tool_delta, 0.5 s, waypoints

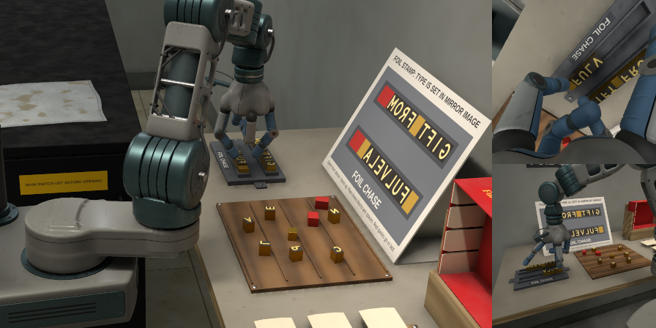R 31 700 1572, 0 100 1, 98 0 17, 26, tips 0 -22 157, 125 0 136, 0 22 158, 24 0 98. Base. Camera 758, 2 42 91, 100 -5 0

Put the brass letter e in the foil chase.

R370511500500499510499t500499500i501500499m500500500r500500500
